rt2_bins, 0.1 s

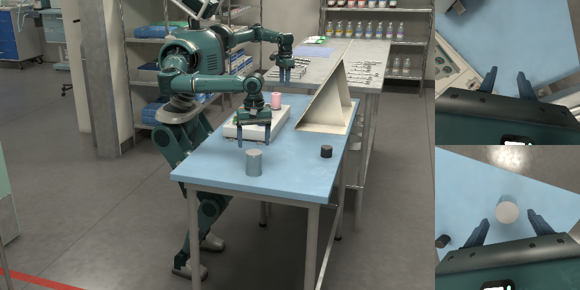R 464 -505 118, 0 -1 -100, -87 -50 1, 83. L 360 318 115, 0 -1 -100, -71 71 -1, 43. Base. Camera 918 -1915 728, -36 85 -38, 93 37 -3

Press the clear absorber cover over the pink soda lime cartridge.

0 129 128 123 128 128 128 63 128 128 128 128 128 128 155 128 128 128
